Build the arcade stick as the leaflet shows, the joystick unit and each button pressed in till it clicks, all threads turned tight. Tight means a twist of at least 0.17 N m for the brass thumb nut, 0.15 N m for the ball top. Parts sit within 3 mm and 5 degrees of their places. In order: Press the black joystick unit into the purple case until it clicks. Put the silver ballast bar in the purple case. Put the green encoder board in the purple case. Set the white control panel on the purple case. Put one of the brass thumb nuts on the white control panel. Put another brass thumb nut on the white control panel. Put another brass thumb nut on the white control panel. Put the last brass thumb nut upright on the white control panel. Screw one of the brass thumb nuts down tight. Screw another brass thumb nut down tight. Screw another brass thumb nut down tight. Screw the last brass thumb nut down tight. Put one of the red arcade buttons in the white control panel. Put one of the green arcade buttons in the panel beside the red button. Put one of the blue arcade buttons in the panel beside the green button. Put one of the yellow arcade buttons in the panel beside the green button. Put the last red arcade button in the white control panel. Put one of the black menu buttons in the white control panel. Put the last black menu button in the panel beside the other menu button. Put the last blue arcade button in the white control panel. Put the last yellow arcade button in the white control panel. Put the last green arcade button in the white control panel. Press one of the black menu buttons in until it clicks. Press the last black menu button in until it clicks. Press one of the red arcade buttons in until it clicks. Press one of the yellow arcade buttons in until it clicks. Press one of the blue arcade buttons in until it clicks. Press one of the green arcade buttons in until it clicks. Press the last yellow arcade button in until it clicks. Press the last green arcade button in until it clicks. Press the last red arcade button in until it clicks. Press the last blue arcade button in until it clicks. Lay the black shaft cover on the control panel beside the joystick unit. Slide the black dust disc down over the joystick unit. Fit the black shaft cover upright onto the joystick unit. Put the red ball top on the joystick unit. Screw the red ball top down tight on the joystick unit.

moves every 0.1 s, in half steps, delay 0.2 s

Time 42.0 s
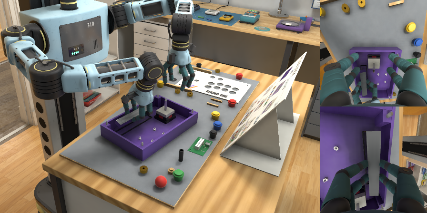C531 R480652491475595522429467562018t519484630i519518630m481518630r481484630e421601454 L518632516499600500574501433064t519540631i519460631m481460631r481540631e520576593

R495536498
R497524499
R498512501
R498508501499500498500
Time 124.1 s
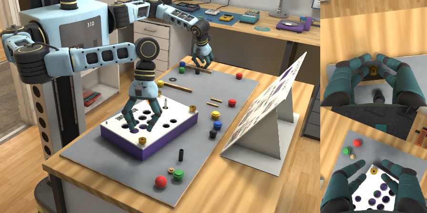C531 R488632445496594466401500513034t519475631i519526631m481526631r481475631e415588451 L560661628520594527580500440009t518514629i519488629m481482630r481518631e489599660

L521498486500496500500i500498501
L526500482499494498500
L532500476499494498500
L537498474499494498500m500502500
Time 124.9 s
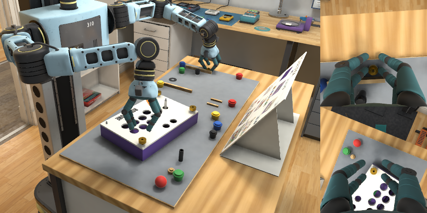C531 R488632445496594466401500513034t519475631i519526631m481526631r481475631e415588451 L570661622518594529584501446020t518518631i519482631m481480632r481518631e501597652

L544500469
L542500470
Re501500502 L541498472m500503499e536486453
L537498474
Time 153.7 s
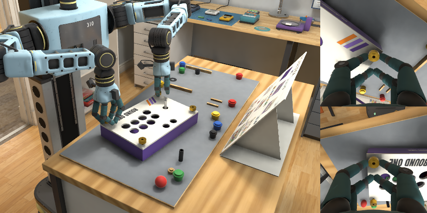C531 R460647473506600495565500576023t518481631i519520631m481508627r481493627e389585442 L506647526509600499509500600023t518520630i519481631m481492626r481507626e522583600

Rt500496500i500504500m500513503r500486503 Lt500503501m500487504r500514504
Ri500501500r500491502 Lm500491503
Rt500501500i500499500m500505501 Lm500494501r500505501
Rr500497501 L499502503r500503501
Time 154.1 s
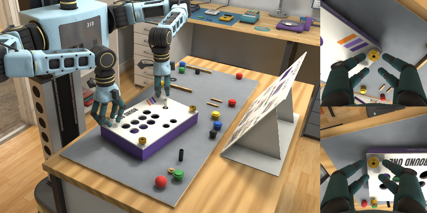C531 R461647473506600495565500576037t518473631i519527631m481521630r481479630e389585442 L506647526509600499509500600035t518526631i519475631m481479630r481521630e522583600

Lm500498500
hold
hold
R503498508500452500500 L497500510500452500500
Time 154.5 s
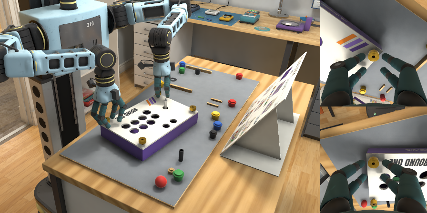C531 R461647473506600495565500576036t518474631i519526631m481525631r481475631e389585442 L506648526509600499509500600034t518525631i519475631m481475631r481525631e522583600

R505498513500404500500 L495498517501404502500
R505498519500370500500 L492498520501372502500e499494496
R501500521500362500500 L490498519500364500500e499492496
R497500522499360498500 L485500516500362500500e499492496
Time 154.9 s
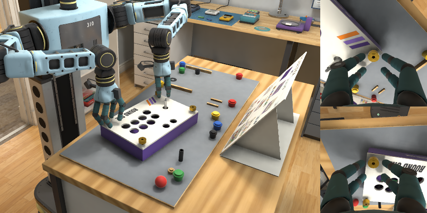C531 R461647475508600497534500594036t518474631i519526631m481525631r481475631e389586442 L505648528508600502473500596034t518525631i519475631m481475631r481525631e522583600

R493500522499360498500 L482500515500360500500e499496496
R488500519500360500500 L481500511500360500500e499496496
R485500516500360500500 L479498507500360500500e497492499
R481498513500362500500 L479498501500362500500
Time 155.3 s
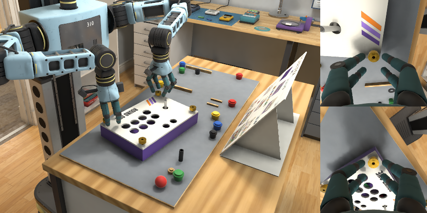C531 R461647479507600504450500586036t518474631i519526631m481525631r481475631e389587442 L503648531503600507409500542034t518525631i519475631m481475631r481525631e522582600

R480498509500362500500e502506499 L478498497501362502500
R479498506500360500500e504504501 L480498492501362502500
R479500501500360500500e502504499 L481498490501360502500
R480500497500360500500e502504499 L484500486500360500500
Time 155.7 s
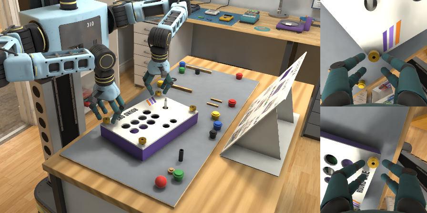C531 R458647481501600508401500517036t518474631i519526631m481525631r481475631e389588442 L499648531496600507409500457034t518525631i519475631m481475631r481525631e522580600

R480498492500360500500e502504499 L488500485500360500500
R483498489500360500500e504504501 L494500483500362500500
R486500486500360500500e503500501 L498498482501362502500
R489500483500360500500 L501498480501362502500
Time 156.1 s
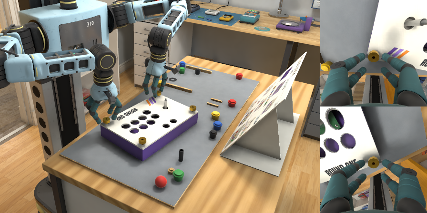C531 R454647480495600506424500435036t518474631i519526631m481525631r481475631e389589442 L497648528492600502475499403034t518525631i519475631m481475631r481525631e521578600

R493498481500360500500 L506498481501360502500
R498498482500362500500 L509498484500360500500e496482495
R502500482500362500500 L512498487500362500500e496480495
R507500483498360501500 L516500492500362500500e494478496
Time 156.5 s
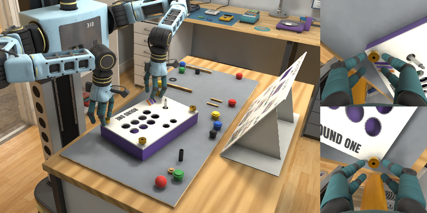C531 R453647476492600500501500400036t518474631i519526631m481525631r481475631e389589442 L498648524493600495558500418034t518525631i519475631m481475631r481525631e521577600

R509500484498360501500 L519500495500362500500
R515498488500360500500 L519500500501360502500
R516498492500360500500 L518498502501360502500
R518498496500360500500e500500500 L518498508500360500500
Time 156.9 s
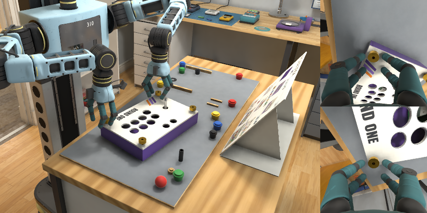C531 R454647473494600493577500437036t518474631i519526631m481525631r481475631e389589442 L501648522499600491600500491034t518525631i519475631m481475631r481525631e520573599

R519498500499368498500t500506500i500494500m500495500r500506500e500500500 L517498511502368499500t500495500i500505500m500505500r500494500
R513498502500406500500t500505500i500495499m500496500r500505499e500496500 L510498509500406500500t500496500i500504500m500504500r500495499
R505500502500450500500t500514496i500478493m500480494r500521493 L504498505500450500500t500487496i500521494m500520494r500479493
R501500502500480500500t500505500i500495500m500496500r500505500 L499500504500482500500t500495500i500504500m500504500r500495500
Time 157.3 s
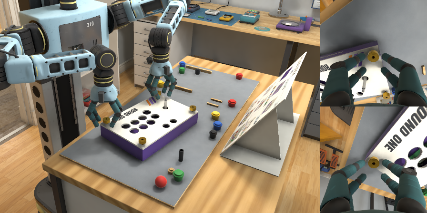C531 R458647472501600492599500515031t518477631i519524631m481523631r481477631e389589442 L504648524506600494573500568031t518523631i519476631m481477631r481523631e519570598

Rt500504501i500497501m500497501r500502501 Li500503501m500503501r500497501
Rt500497501i500503501m500501503r500498503 Lt500503501i500497501m500499503r500502503
Rt500511496i500481493m500485494r500515494 Lt500492497i500515495m500511496r500489496
Rt500523488i500464479m500467480r500533480 Lt500479490i500533482m500530483r500470483
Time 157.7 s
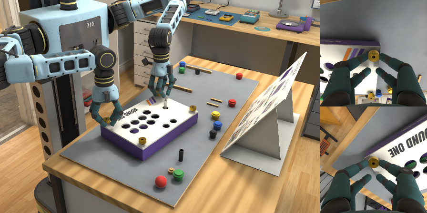C531 R458647472502600492595500530020t518482631i519519631m481516630r481485630e389589442 L505648524506600494563500578021t518518631i519481631m481484630r481515630e518570599

R498500501500510500500t500531482i500455467m500460468r500540468 L498500501500508500500t500469482i500545467m500541468r500459467
R492498501500550500500i500457468m500469474r500531474 L492498496500548500500i500543468m500532474r500468473e501500497
R484498502500594500500t500530482i500456467m500468474r500532474 L487498494500594500500t500470483i500544467m500532474r500468474
R480498503500626500500 L482498492500626500500
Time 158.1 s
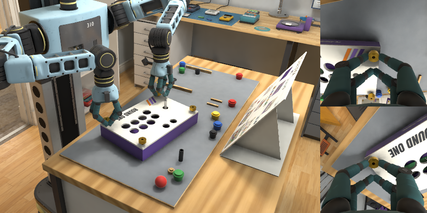C531 R458647472502600492597500526016t518484630i519516630m481505626r481495626e389589442 L505648524506600494566500575016t518516629i519484630m481495626r481504626e518571598

R479498507500638500500 L479498495499636498500
R481498511500640500500 L478498499497638499500e506520500
R482498515500640500500 L478498504497640499500e505516502
R485498518500640500500 L480498509500640500500e505516502
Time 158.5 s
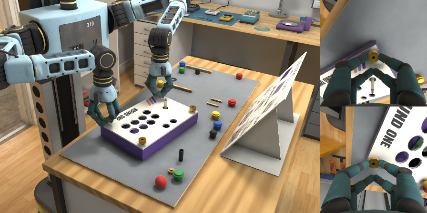C531 R455647472496600493588500452016t518484629i519516630m481505626r481496626e389590441 L502648522501600492600500510016t518516629i519484630m481495626r481504626e520574599

R490498519500640500500 L481498513500640500500e504516501
R495498521500640500500 L485498516500638500500
R497498522500640500500e503494501 L488498519497638499500
R503498520500640500500 L491498522497638499500
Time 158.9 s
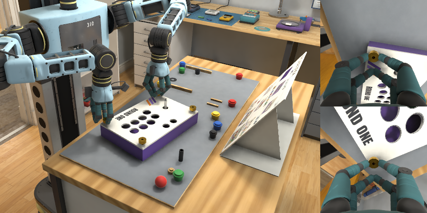C531 R453648475492600498519500402016t518484629i519516630m481505626r481496626e389590442 L498648524494600494571500430016t518516629i519484630m481495626r481504626e521577599

R507498521502640499500 L495498523499640498500
R511498517502640499500 L500498523499640498500e502512495
R514498514502640499500 L504498522500640500500e502504499
R517498511500640500500 L509498520500638500500
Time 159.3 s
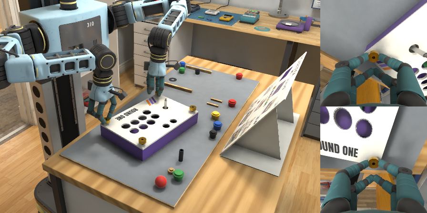C531 R454648479494600505437500422016t518484629i519516630m481505626r481496626e389589442 L497648527491600500493500400016t518516629i519484630m481495626r481504626e521580600

R517498507500642500500 L513498519500638500500
R518498502500642500500e498490501 L515498514497640499500
R518498498500640500500 L519498510497640499500
R517498494500640500500 L519498506499638498500e502504499
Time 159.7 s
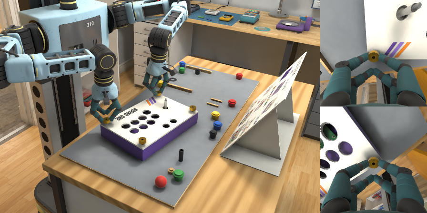C531 R457648481500600508400500499016t518484629i519516630m481505626r481496626e389588442 L498648530495600507419500441016t518516629i519484630m481495626r481504626e522581600

R514498491499640498500 L520498501500638500500e501500497
R510498488499640498500 L520498497500638500500e501502496
R507498485500640500500 L519498493498640501500e500504500
R505498483500640500500 L515498488497640499500e500504500
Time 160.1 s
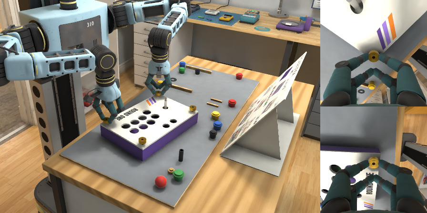C531 R461648479506600505435500576016t518484629i519516630m481505626r481496626e389586442 L502648531502600508403500524016t518516629i519484630m481495626r481504626e522582600

R500498481500640500500 L512498485497640499500e500502500
R496498482500640500500 L509498484499638498500
R492498484500634500500t501523488i500464477m500474482r500525482 L505498483500630500500t500477489i500536478m500525483r500475482
R492498490498596501500t500508497i500486495m500490495r500509495 L502498487500594500500t500492497i500514495m500509495r500491495
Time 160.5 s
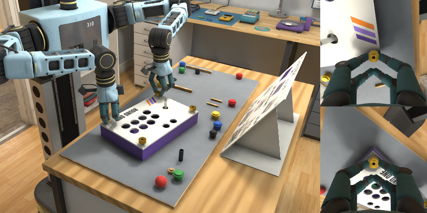C531 R461648475508600499517500599016t518484629i519516630m481505626r481496626e389585442 L505648529507600503457501590016t518516629i519484630m481495626r481504626e522582600

R494498496498552501500t500499500i500501500m500501500r500499500 L500498494500552500500t500501500i500499500m500499500r500501500
R497498499t500497500i500503500m500503500r500497500 Lt500503500i500497500m500497500r500503500
Rt500496500i500505500m500505500r500496500 Lt500505500i500495500m500495500r500505500
Rt500491500i500508500m500513502r500487502 Lt500509501i500493500m500487503r500513503
